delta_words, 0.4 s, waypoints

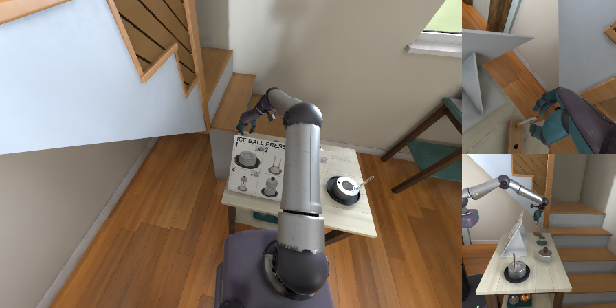R 84 679 657, 0 100 0, -100 0 -9, 25, tips 15 27 124, 24 67 125, 6 67 125, -10 40 66, -21 39 59. Base. Camera 841, 0 80 60, 100 0 0

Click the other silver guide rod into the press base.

R down 79 tipaway 0 close 7t500503500i500497500m500496501r500500500l500500500 B500500501
